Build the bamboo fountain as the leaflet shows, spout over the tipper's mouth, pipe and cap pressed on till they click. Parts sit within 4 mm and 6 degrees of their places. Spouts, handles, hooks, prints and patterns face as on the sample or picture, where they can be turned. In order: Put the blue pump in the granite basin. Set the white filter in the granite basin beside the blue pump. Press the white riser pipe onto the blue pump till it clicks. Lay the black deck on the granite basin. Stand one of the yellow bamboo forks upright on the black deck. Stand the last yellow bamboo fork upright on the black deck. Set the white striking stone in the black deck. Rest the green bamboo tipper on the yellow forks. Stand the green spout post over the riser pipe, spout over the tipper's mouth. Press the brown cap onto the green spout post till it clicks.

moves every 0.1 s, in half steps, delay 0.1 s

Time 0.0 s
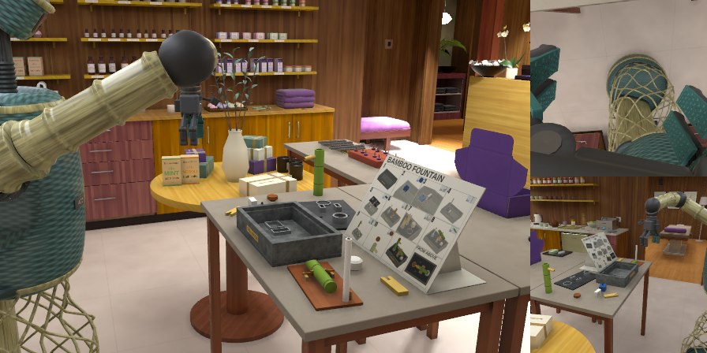C515 R443574631499600500497500400112e458507512

hold
B500500502
B500500508
B500500517
B500500526
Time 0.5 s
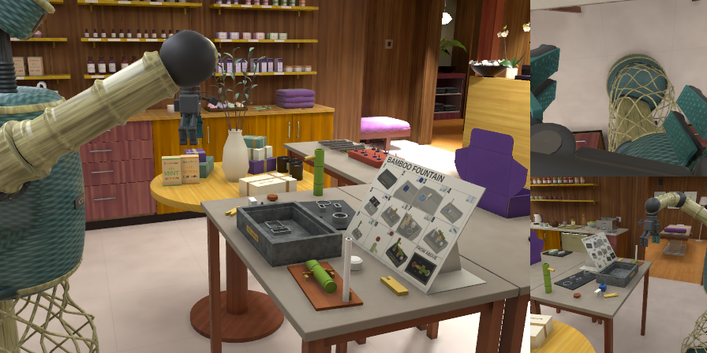C515 R440573635499600501500501400112e459507515

R500500503 B500500534
B500500541
R498500501 B500500548
B500500555
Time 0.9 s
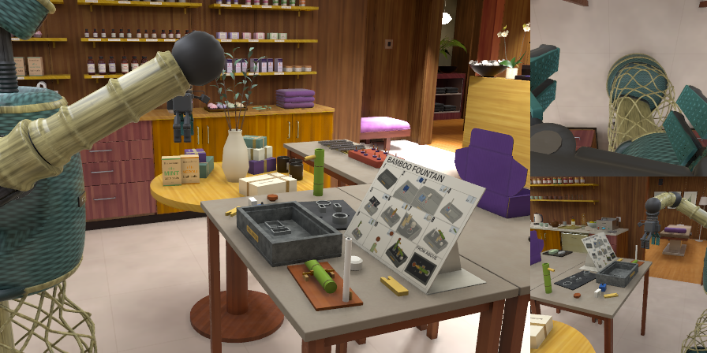C515 R431573647499600500511500401112e464507531

R497500503 B500500561
B500500567
B500500572
B500500575
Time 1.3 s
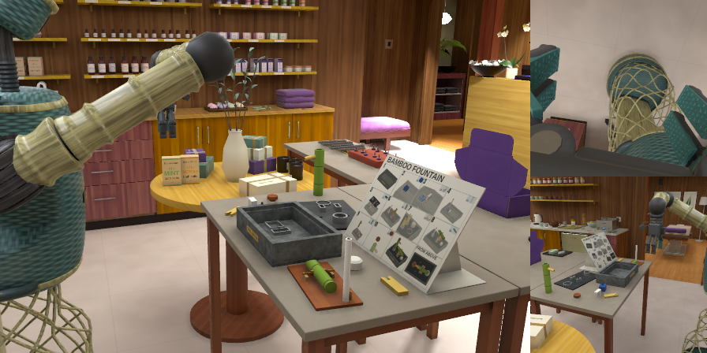C515 R411574666499600500530500405112e466507558

B500500578
B500500581
R498500501 B500500583
B500500584
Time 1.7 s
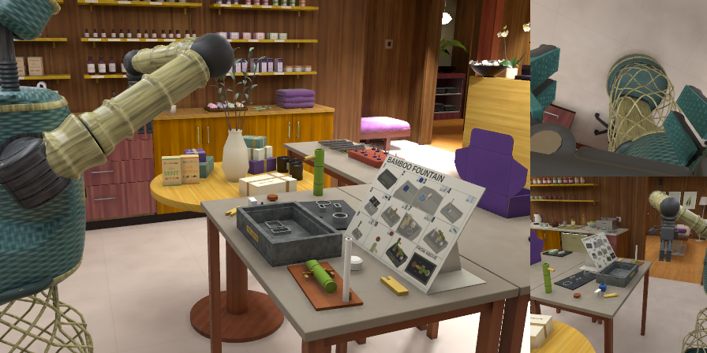C515 R379574684499600500555500416112e462507591

B500500584
B500500582
B500500581
B500500577
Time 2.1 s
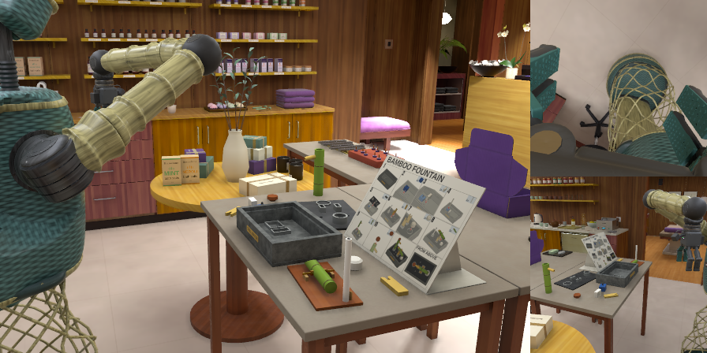C515 R347574692499600500574500432112e450507623

B500500573
B500500570
B500500565
R502500499 B500500559
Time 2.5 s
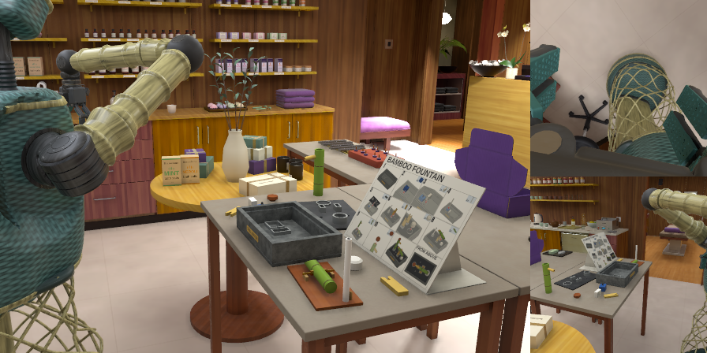C515 R322574693499600500585500447112e434507647

B500500551
B500500544
B500500538
B500500530
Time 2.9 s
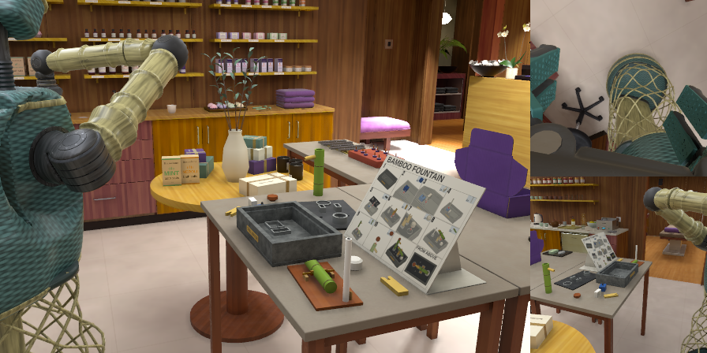C515 R304574691500600500591500459112e421507661

B500500521
R503500500 B500500513
B501500505
B507500501
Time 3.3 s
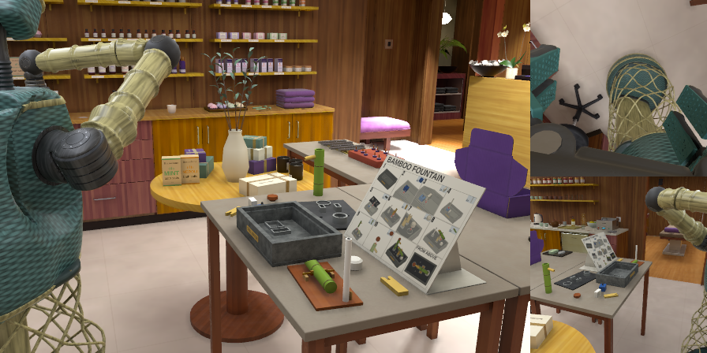C515 R298574690500600500593500463112e416507665

B519500499
B532500499
R504502507 B542500500
B550500500
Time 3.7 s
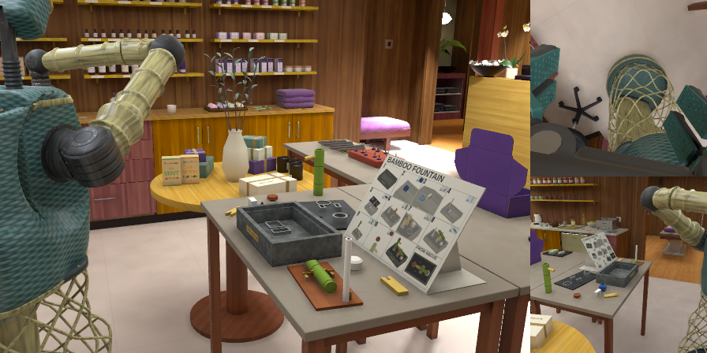C515 R304574704499600500593500463112e421507676

B558500500
B561500500
B562500500
B560500500
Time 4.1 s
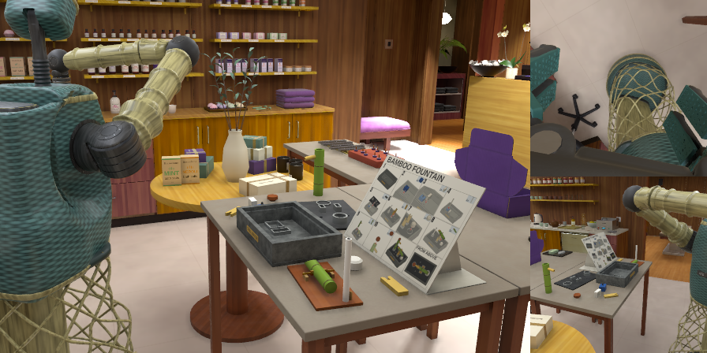C515 R313574726499600499593500463112e431507700

B555500500
B547500500
B537500500
B526500500
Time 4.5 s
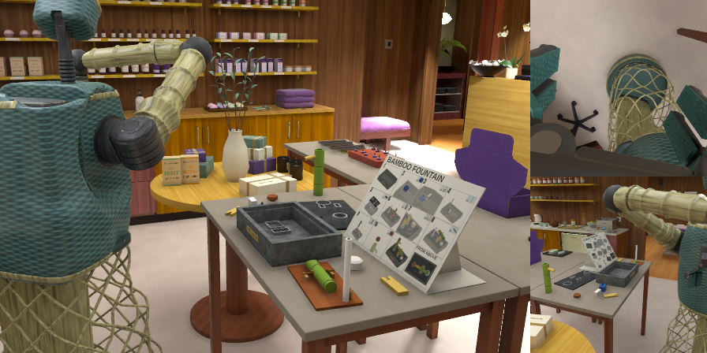C515 R320574745499600499593500463112e438508719

B513500500
B504500497
B500500488
B499500476
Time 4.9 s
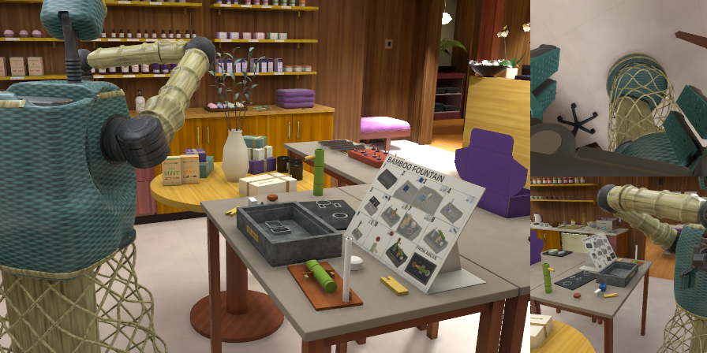C515 R323573748500600500592500462112e441507721

R504500502 B499500464
B500500454
R502500499 B500500445
R502500499 B500500437
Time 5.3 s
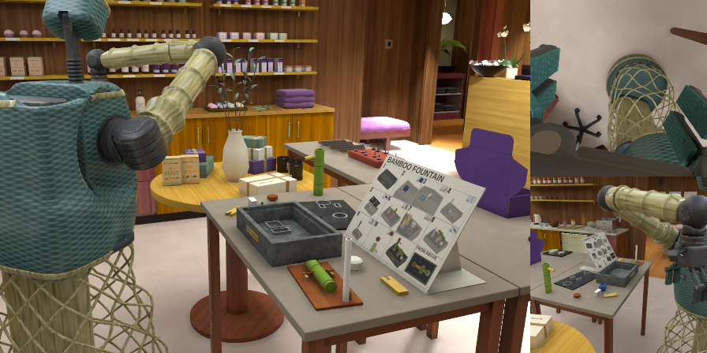C515 R341574751499600500587500450112e454507708

B499500431
B500500425
B500500422
B500500421
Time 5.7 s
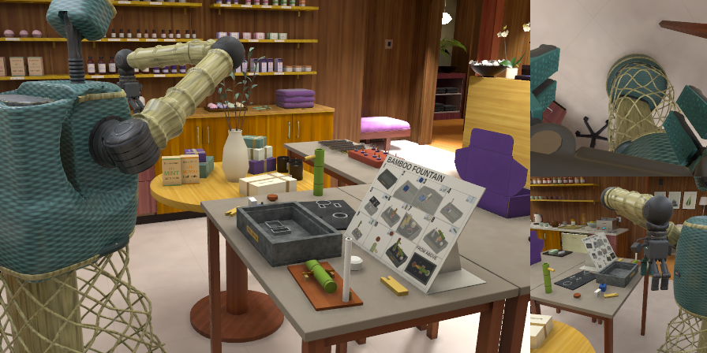C515 R371574749499600500574500432112e472507683

R500500500 B500500421
B500500423
B500500428
B500500434
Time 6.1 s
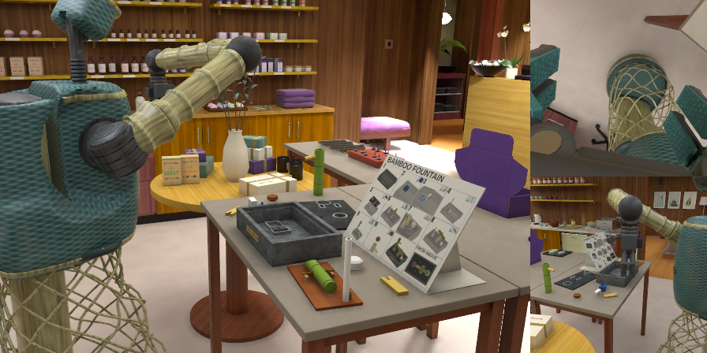C515 R404574740499600500554501416112e484508654

B500500440
B500500449
B500500458
R498500501 B500500469
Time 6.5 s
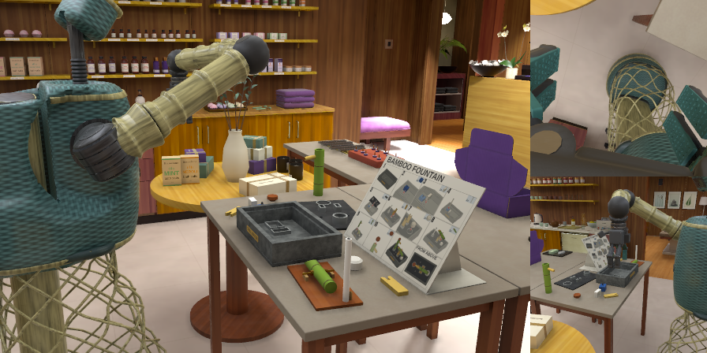C515 R420573732499600500542501409112e489508633

R497500503 B500500481
B500500492
R497500503
hold
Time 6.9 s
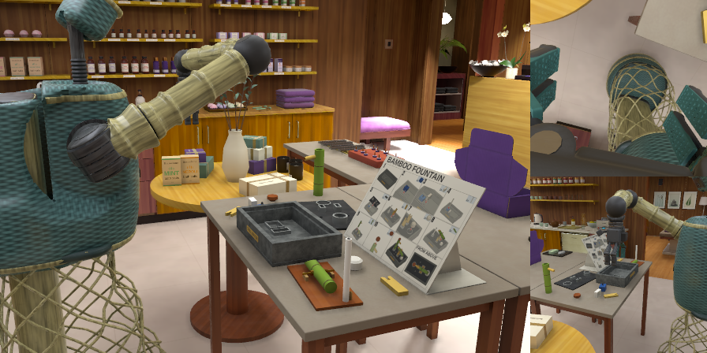C515 R424574730499600500539500408112e489508628

hold
hold
R515502490500508500460
R533508477500518500460
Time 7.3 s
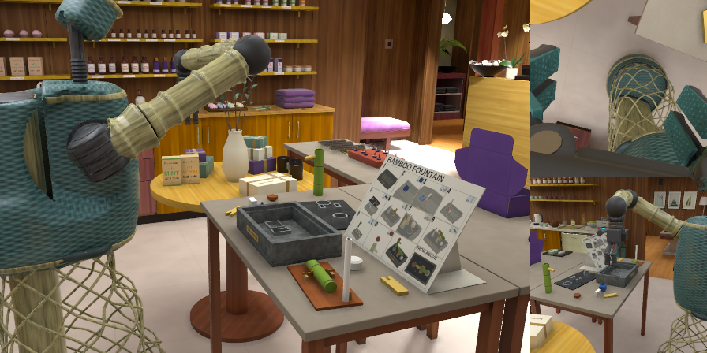C515 R425574729499600500537500407111e489507627

R554524462500528500460
R569542455500534500467
R574552451500538500500
R572554452500540500500
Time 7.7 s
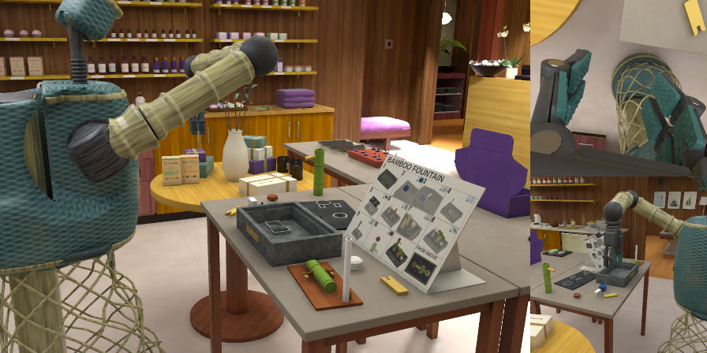C515 R439582720499600500514500401066e496509615

R571554453500538500500
R571554453500538500500
R572556452499538498500
R569556452499538498500
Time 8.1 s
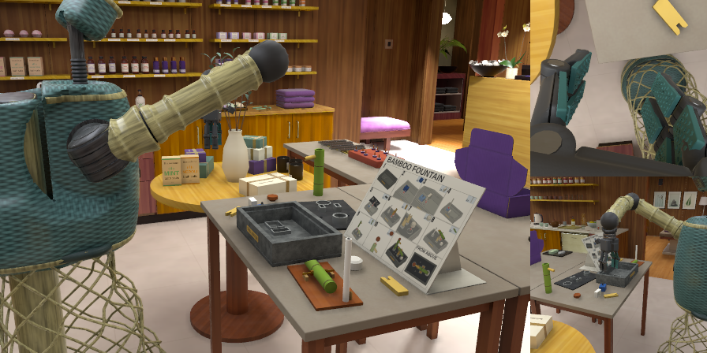C515 R454594710500600500485500401065e502512602

R569556452500538500500
R571556453500540500500
R572556452499540498500
R569554455499538498500
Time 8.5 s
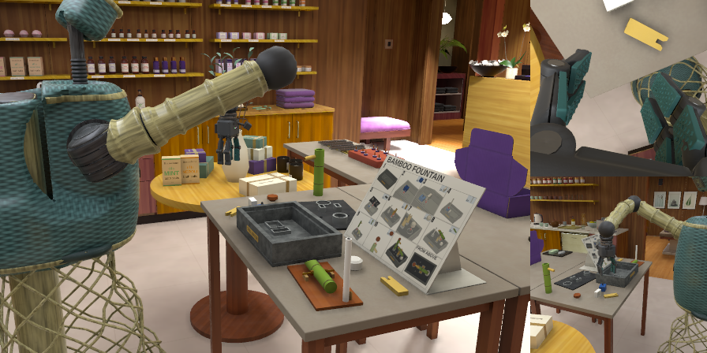C515 R470606700500600500457500410065e507516590

R569554455499538498500
R569554455500538500500
R571556453500538500500
R568556453500538500500
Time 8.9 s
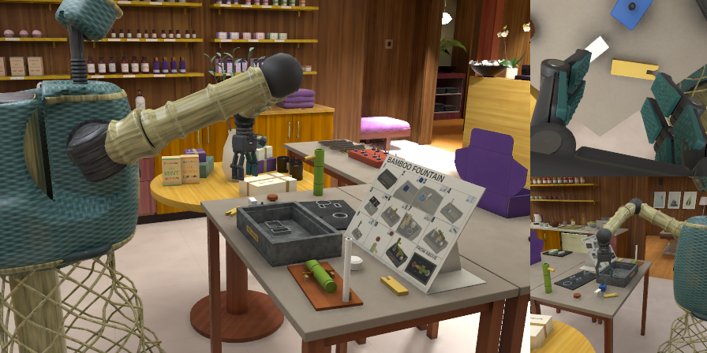C515 R485619690499600500433499426065e510521578

R563552457500536497500
R557546462500532497500
R544534471499524498500
R530522480500516500500
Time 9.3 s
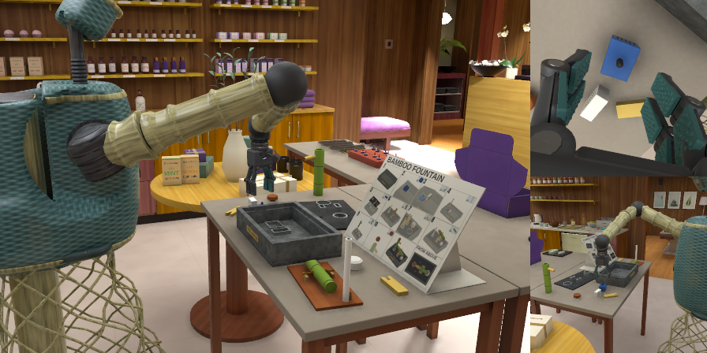C515 R497629681500600500417500444065e512526571

R515512490500508500500
hold
hold
hold
